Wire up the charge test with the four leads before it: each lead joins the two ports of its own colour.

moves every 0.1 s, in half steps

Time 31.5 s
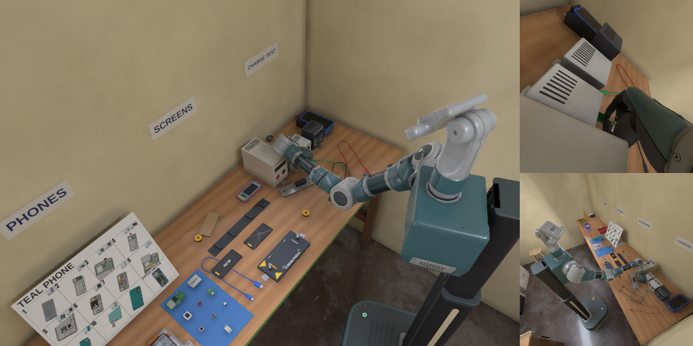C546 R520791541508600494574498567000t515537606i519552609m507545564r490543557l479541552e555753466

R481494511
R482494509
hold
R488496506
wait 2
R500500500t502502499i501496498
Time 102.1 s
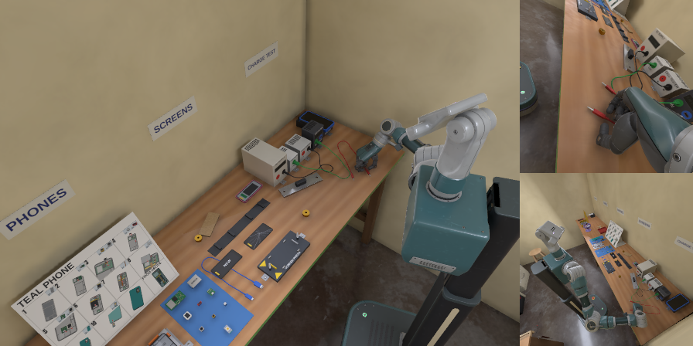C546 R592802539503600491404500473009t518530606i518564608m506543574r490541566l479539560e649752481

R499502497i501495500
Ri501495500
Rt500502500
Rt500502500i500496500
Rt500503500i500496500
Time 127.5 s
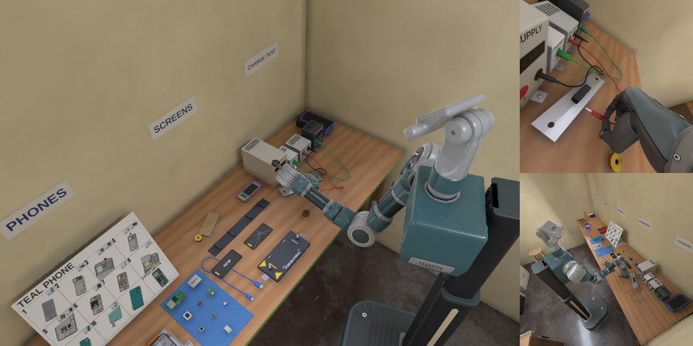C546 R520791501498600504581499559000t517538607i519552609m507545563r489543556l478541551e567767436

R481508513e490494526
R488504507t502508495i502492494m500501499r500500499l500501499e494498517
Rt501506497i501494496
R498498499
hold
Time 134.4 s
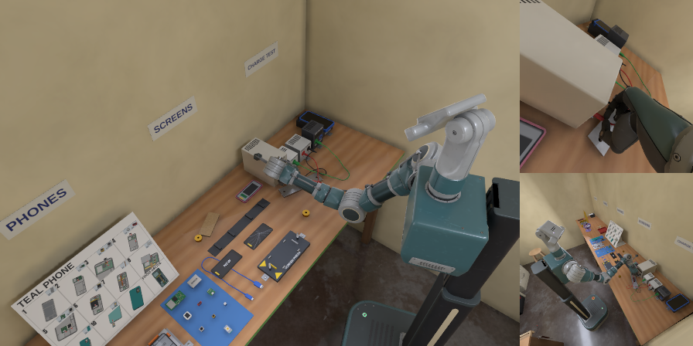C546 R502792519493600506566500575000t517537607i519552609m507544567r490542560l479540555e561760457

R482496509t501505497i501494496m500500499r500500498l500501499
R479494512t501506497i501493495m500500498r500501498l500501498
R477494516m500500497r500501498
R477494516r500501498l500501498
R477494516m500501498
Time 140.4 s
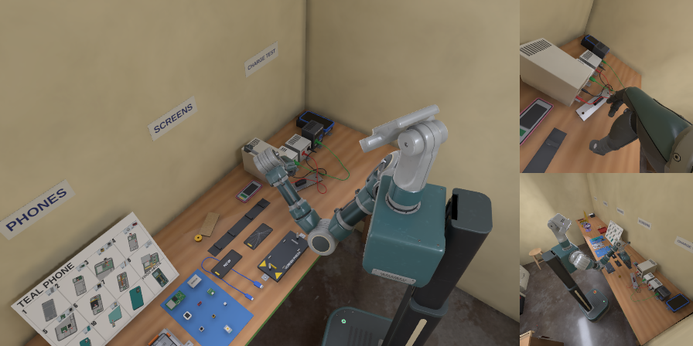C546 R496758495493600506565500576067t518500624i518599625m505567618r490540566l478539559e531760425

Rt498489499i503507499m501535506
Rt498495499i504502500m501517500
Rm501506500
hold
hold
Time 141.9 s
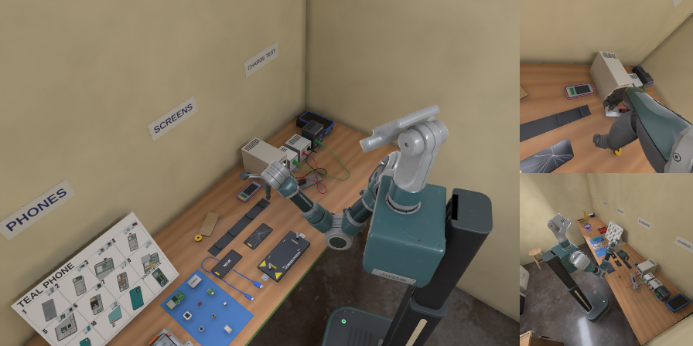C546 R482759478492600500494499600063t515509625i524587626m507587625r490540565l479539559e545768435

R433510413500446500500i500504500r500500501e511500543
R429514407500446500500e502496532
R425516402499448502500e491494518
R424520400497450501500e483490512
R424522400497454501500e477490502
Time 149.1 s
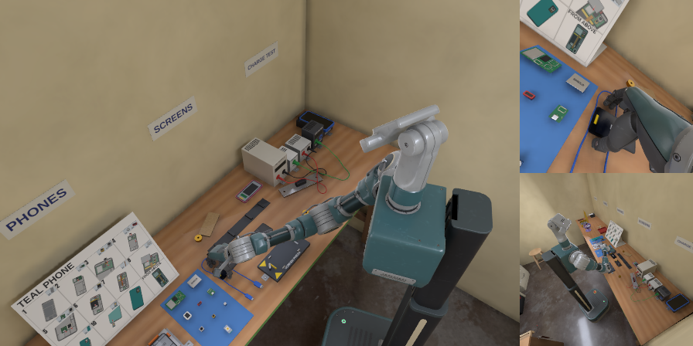C546 R438798421495600495422500562069t515505625i524589626m506588625r490540566l478539559e534761445

R502498496
hold
hold
R501500498
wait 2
R500502496503500499500
R498502495505500498500
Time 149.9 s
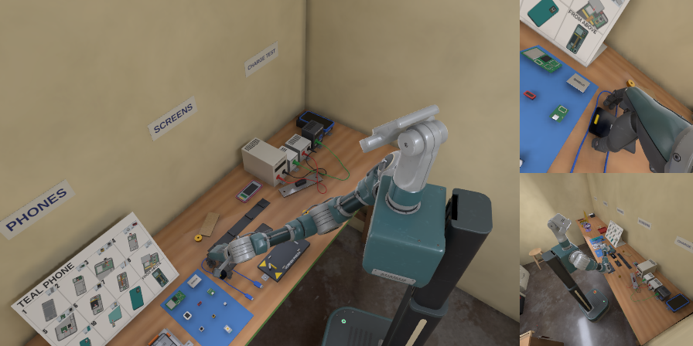C546 R438798420496600495422500562068t515505625i524589626m507588625r490540566l478539559e534761445

R498504495505500498500m499501500
R500504496505500498500
hold
Rm500501500
hold
Rt500502500i500498500m501497500
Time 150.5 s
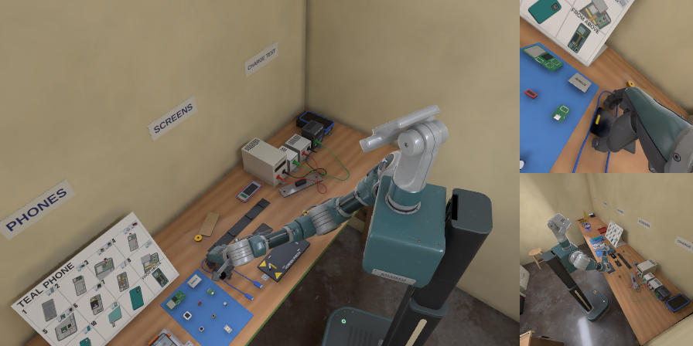C546 R437798420497600498422499562068t515505625i524589626m506588625r490540566l478539559e532760444

Rt500504500i500496500m501495500
hold
Ri500496500m500495500
Rt500504500i500496500m500495500
Rt500504500i500496500m500495500
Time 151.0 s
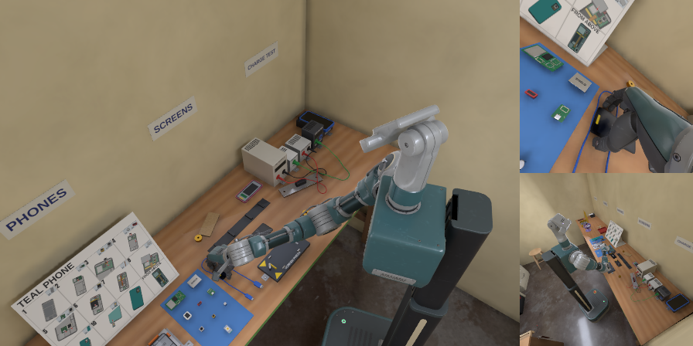C546 R437798420497600498422499562060t515507624i524582626m507582625r490540566l478539559e532760444

Rt500504500i500495500m500495500
Rt500505500i500495500m500495500
Ri500495500m500495500
Rt500505500i500494500m500495500
Rt501500500i500498500m500501500
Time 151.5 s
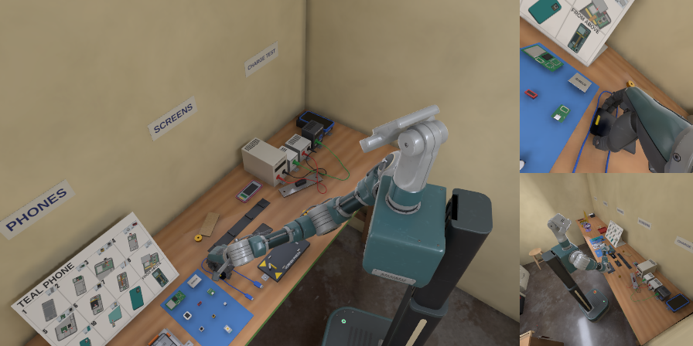C546 R437798420497600498422499562053t515508624i524576626m507577625r490540566l478539559e532760444

Rt501505500m499499500
Rt501510499i500497499m499497499r500500497l500500498
Rt501514499i499495499m500495499l501500497
Rt501512499i499494499r500500497
Rt500513499i499493499m500493499r500500497l501501497
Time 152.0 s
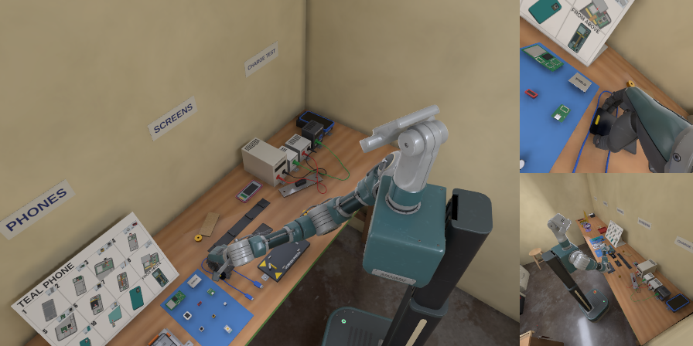C546 R438798420497600498422499562051t515510624i523576625m507577625r490540563l479539557e532760444

Rt500511499m500494499r500500497
Rt500508500i500495500m500496500r500500497l500500498
Rr500501498l500501498
hold
R502500501
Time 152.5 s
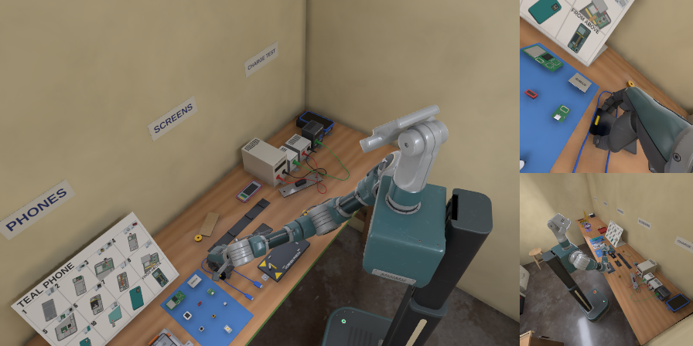C546 R437798420497600498422498562051t515510624i524575626m507576625r490541559l479541553e532760444

R502498501
R500492500
R501490498
R501486498t501509499i500495499m500495499l500499501
R503484499t501507499i500495499m500494499
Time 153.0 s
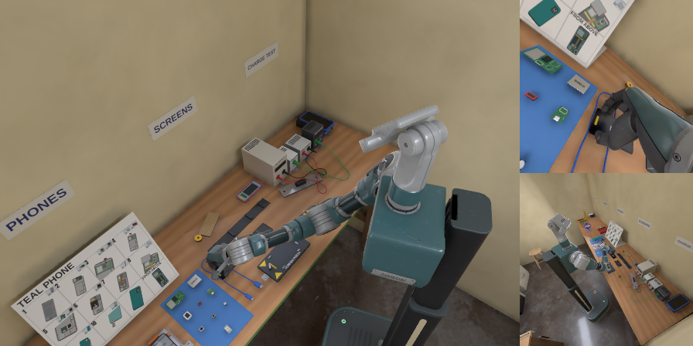C546 R437796420497600498422499562038t515518624i524571625m507572625r490541559l479540554e532760444

R503482499t500508499i500494499m500494499r499501499l500500499
R503484499t500508499i500495499m500495499
R501488498t500507499i500495499m500495499r500501498l500501498
Rt500499501i500499501m500498501r500498508l500498507
Rt499500502i500499502m500498502r500498508
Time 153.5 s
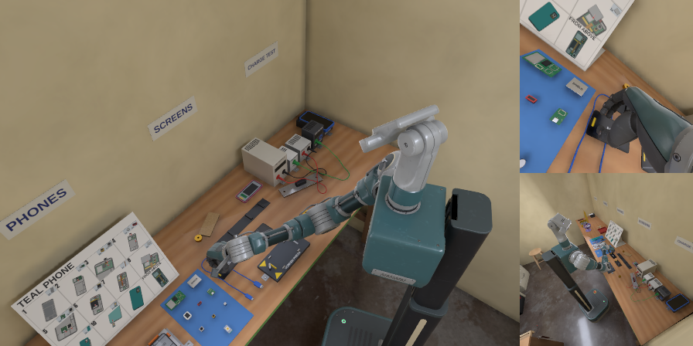C546 R437793420497600498422499562023t515527623i524564625m507565624r490540562l478539556e532759444

R501498498t499500501i500499501m500498501
Rt500504500i500495500m500496500
Rt500505500i500494500m500495500
Ri500495500m500496500
Rt500504500i500494500m500495500
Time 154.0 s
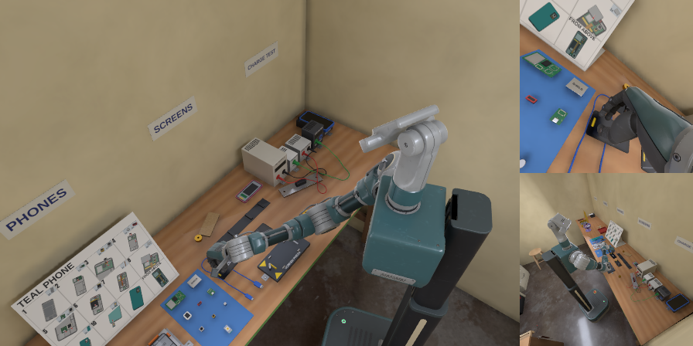C546 R437793420497600498422499562012t515531624i524558626m507559625r490540566l478539560e532759444

Rt500504500i500494500m500495500
Rt500504500i500494500m500495500
Rt500504500i500495499m500495500
Rt500504500m500495500
Rt500501501i501502501m500496499
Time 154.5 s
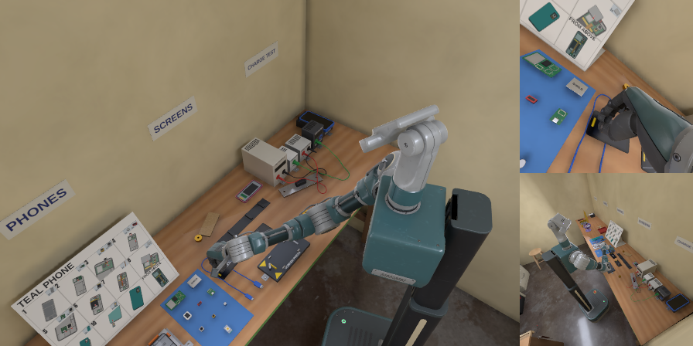C546 R437793420497600498422499562000t515537624i524550625m507551625r490540566l478539560e532759444

Rt499489502i501518504m499491491
Rt499471503i500535504m498487473
Rt501464501i494545499m499492459
Rt501464497i492535496m501501462
Rt500476495i493521495m502505478
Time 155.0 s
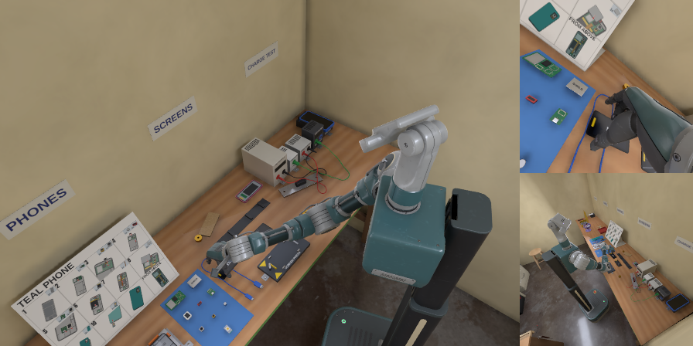C546 R437793420497600498422499562059t515496625i519599626m506541579r490540566l478539560e532759444

Ri495510497
Rt500495498m500501497
hold
hold
R505500503t500508502i500497501
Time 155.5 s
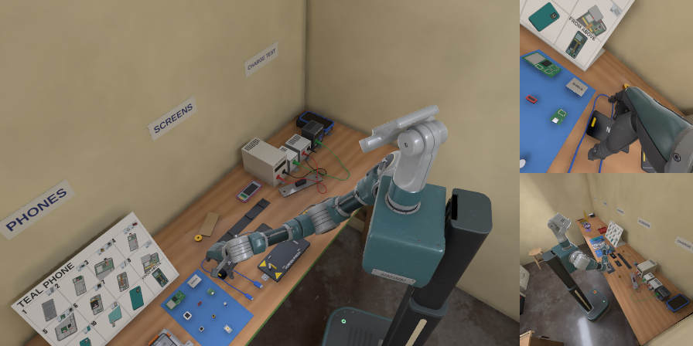C546 R437793420497600498422499562070t515489623i515603624m506543574r490540566l478539560e532759444

R508500506499498502500t500514502i500491501
R515502511497498501500t500515499i500488501
R517502515497496501500t500511495i500489497
R519504520497496501500t500504499i499496499
R520506523495496502500t500506502i500494501m500500499r500500499l501501498
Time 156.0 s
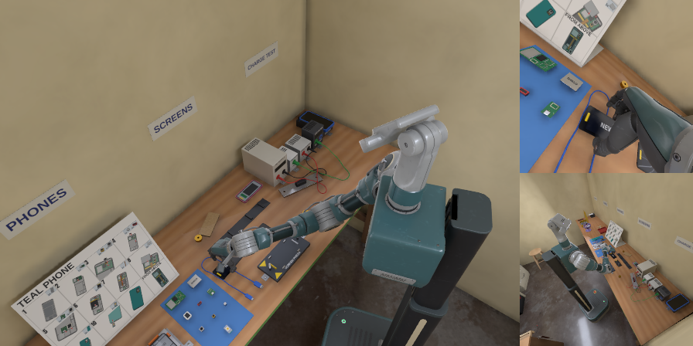C546 R441794424496600496420499560046t515505622i515590624m506543574r490540566l478539560e536761448

R521508521495496502500t500501499i500498497m500501500r500501500l501500500
R520508518496496503500t500502501i500496500l501500500
R515508514t500504501i500495500m500500498r500500498l500500499
R511506510497498501500t500498499i500501497m500500501r500499500l500501500
Rt500499499i500501499m500500501
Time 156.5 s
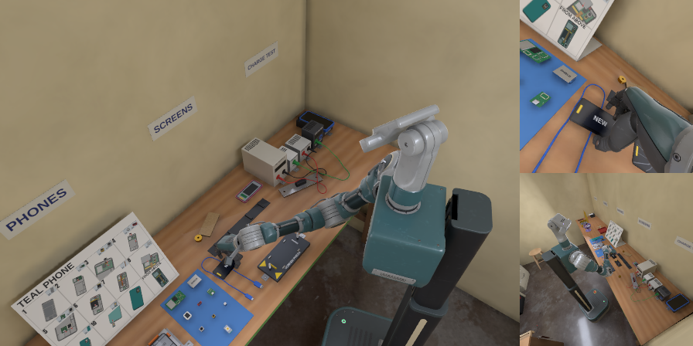C546 R445796428495600493419500558040t515509623i515584623m506544574r490540565l479539559e542764453

Rt500502500i500499500m500500499r500500499l500500499
R502500496t500508500i500492500m500500497r500500497l500500497
Rt501509499i501491499
Rm500500497r500500497l501501498
Rm500500497r500500497l501501498
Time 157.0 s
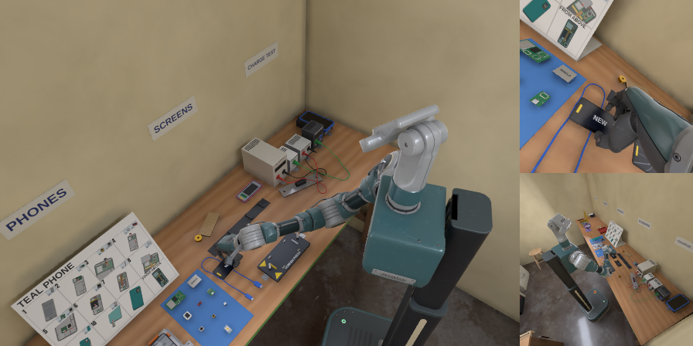C546 R445796428495600492419500558028t516517622i516577622m506544570r490540562l479540556e542764453

Rm500500497l501501498
Rm500500497r500500497l500500498
Rt498500500l500500498
R500498496t498496501i499504501m501500500r500501500l501500500
R498498495t499488502i499511503m500500504r500501504l501499504
Rt500484502i499516503m500500506r500500504l500499504
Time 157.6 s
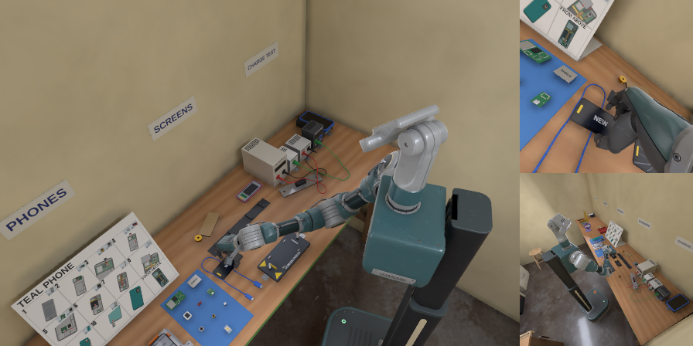C546 R445796428495600492419500558039t514510624i515584624m506544569r490540562l479540556e542764453

R499500497t501487501m500500506r500499503
R501506498r500500502l500500502
R501510498r500500502
R501512498t500499500r500500502l500500502
R501512498r500500502
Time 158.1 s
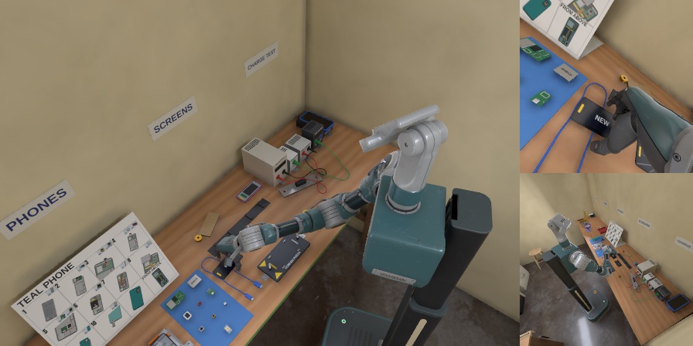C546 R444798428495600492419500558054t515500624i515593625m506544574r490540565l479540559e542764452

R502510496
R502506496
R501506498
Rt500504500i500497500
Rt500506497i500495497
Rt500507496
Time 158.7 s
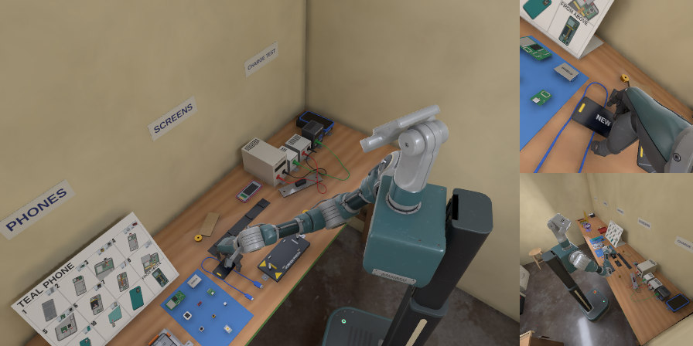C546 R444799428495600492418500558049t515502623i515589624m506544574r490540566l478540559e542764452

Rt500508493i500493492
Rt500505494i500495492
Rt500506491i500495492
Rt501506491i501496492
Rt501506492i501496493
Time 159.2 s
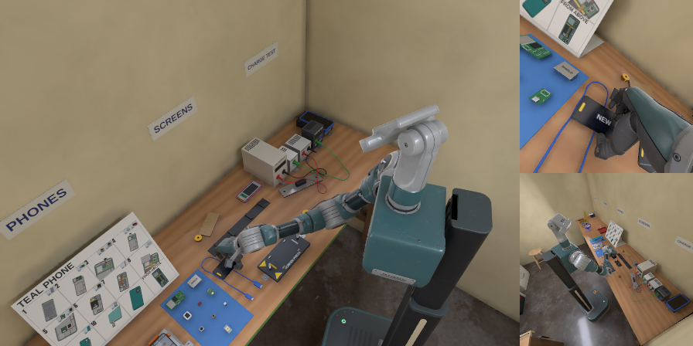C546 R444799428495600492419500558034t515513610i515580611m506544574r490540566l478540559e542764452

Rt501506495i501496495
Rt501505497i501495497
Rt500505499
Rt500505500i500495500
Ri500495500
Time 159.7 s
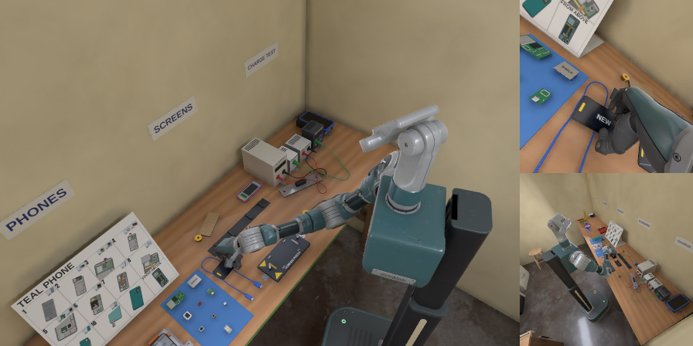C546 R444799428495600492419500558023t516521607i516574608m506544574r490540566l478540559e542764452

Rt501503500
Ri501495500
Ri501495500
Rt500502500i500495501
Rt500503500i500495500
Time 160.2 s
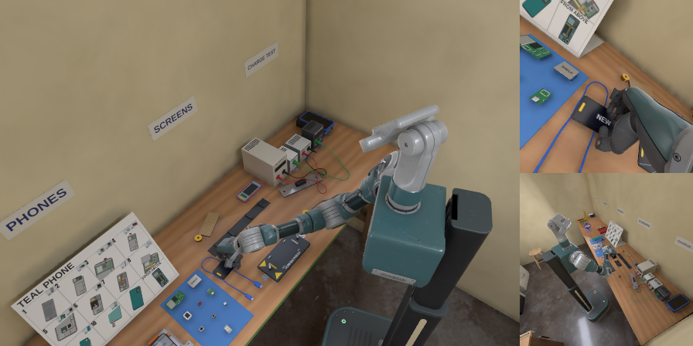C546 R444799428495600492419500558016t517524607i517566608m506544574r490540566l478540559e542764452

Rt500504500i500495500
Rt501504500i501495500
Rt501504500i501495500
Rt501503500i501495500
Rt500503500i500495500
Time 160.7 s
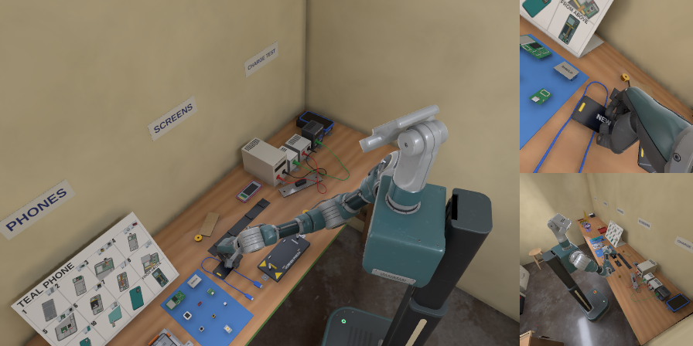C546 R444799428495600492419500558006t518530607i519559608m507544574r490540566l478540559e542764452

Rt499504500i500495500
Rt500504500i501495500
Rt500504500i501495500
Rt500504499
Rt500504499
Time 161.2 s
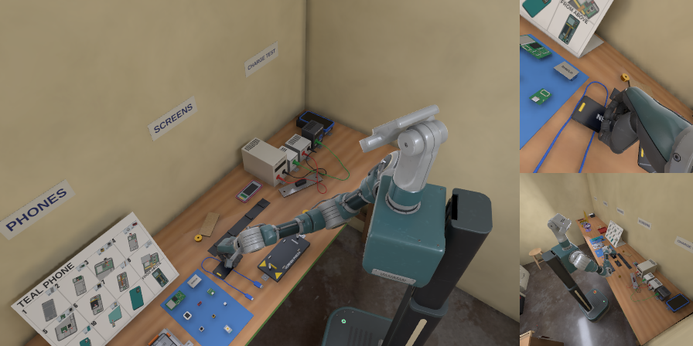C546 R444799428495600492419500558000t517536606i519552608m507544574r490540566l478540559e542764452

Rt500504500
Rt500503500
Rt500504500
Rt500505500
Rt500501499i500498499
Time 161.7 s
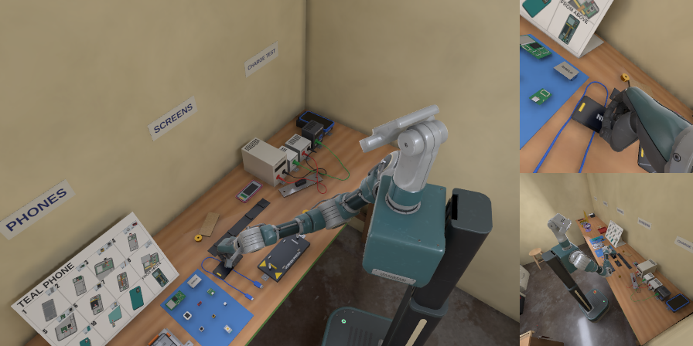C546 R444799428495600492419500558000t517540607i519552609m507544574r490540566l478540559e542764452

R502498496t500501499i500497498
R503490499t500499498i500499498
R503484499t501500499i500502499
R501480498t500494500i499509500
R500480496t500488502i498514500
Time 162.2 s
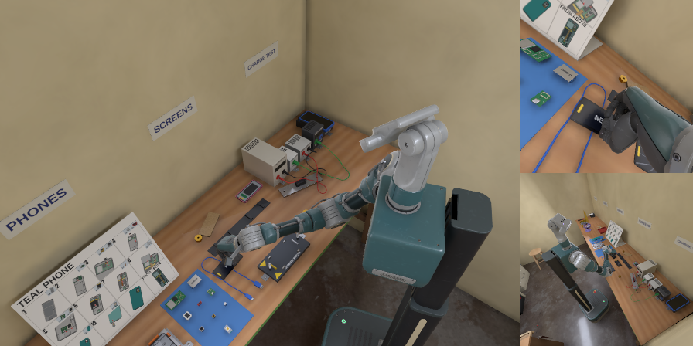C546 R445796428495600492419500558000t517537606i519557607m507544574r490540566l478540559e542764452

R498486495t499484501i498518500
R498492495t499483502i498518500
R496496489499500502500t497483506i498518507
R492496485t497484513i498517516
R489496481496500503500t499483515i499514516
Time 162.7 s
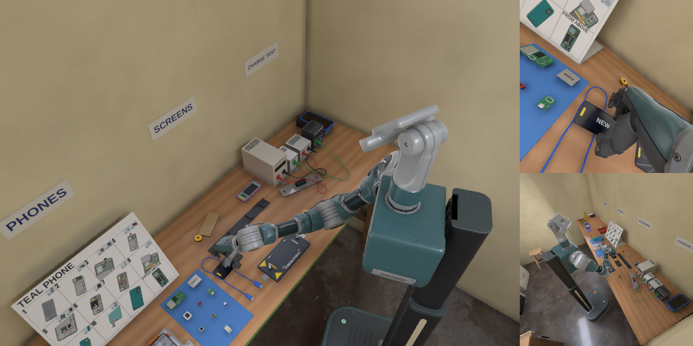C546 R443795426494599492419500558040t514510617i515587620m507544574r490540566l478540559e541764451

R488494479t503484510i500510509
R488494479496500503500t502490505i500508503e486494493
R486496478496500503500t500495501
R486500478496500503500t499498500i500503500
R489502477496500503500t499499500
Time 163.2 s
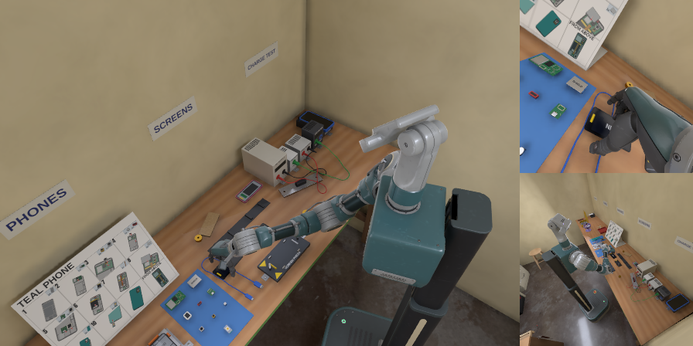C546 R440794421492599489419500558058t516497625i515597626m507544574r490540566l478540559e538763449

R490502480496500503500
R492502485
R493502488499500502500
R495500491
R498500495499500502500
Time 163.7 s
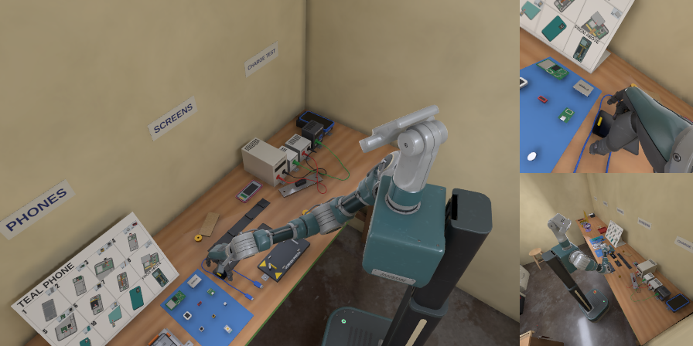C546 R437795418490599487419500558059t515496625i515597625m507544574r490540566l478540559e536762446

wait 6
R503500499
hold
hold
hold
Rt500502500i500498500
Rt500504501i500495501m500500499r500500499
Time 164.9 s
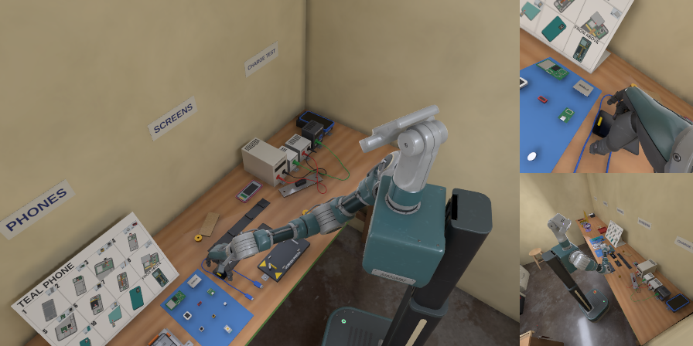C546 R437795418490599486419500558057t515497625i515596625m507544574r490540566l478540559e537762446

Rt500501500i500498500m499500500r500501500
Rt500501500i500499500
Rt500504500i500496500m500500499r500500499l500500499
Rt500501500i500499500m501500500r499500500l500499500
Rt500502500i500497500
Rt500499499i500502499m500500501r500500501
Rt500501500i500498500l501500500
Rt500499500i500502500
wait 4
Rt500504500i500495500m500500499r500500499l500500499
Rt499500500i500499500m500499500r499500500l500500501
Rt500501500i500499500m500499500r499500500l500500501
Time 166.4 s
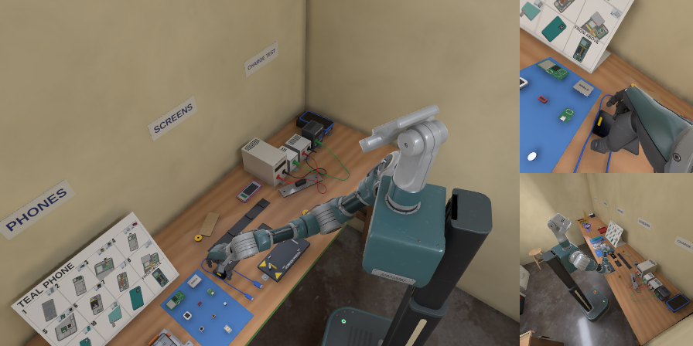C546 R437795418490599486419500558051t515501625i515591626m506543574r490540566l479539560e537762446

Rt500506500i500494500m500500499r500500499l500500499
Rt500499500i500499500m500501500r501500500l500500499
Rt500504500i500495500m500500499r500500499
Rt500498500i500504500m500500501r500500501l500500501
hold
hold
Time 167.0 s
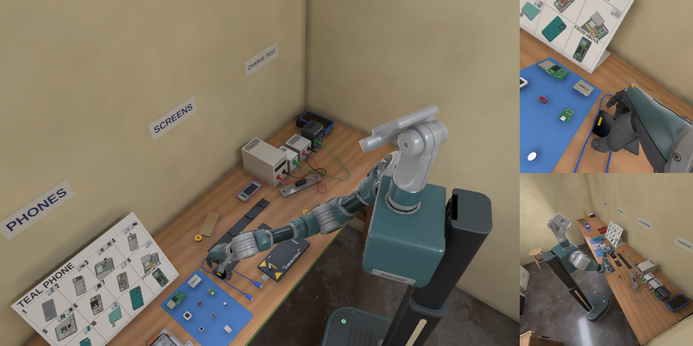C546 R437795418490599486419500558048t515503625i515590626m506543574r490540566l478539560e537762446

Ri500499500
Rt500505500i500493500m500500498r500500498l501500499
Rt500498500i500501500m500501500r500500499l501500500
Rt500504500i500497500m500500499l500500499
Rt500499499i500503499m500500501r500500501l500500501
Rt500503500i500497500l500501500
Rt500498499i500503499l500500501
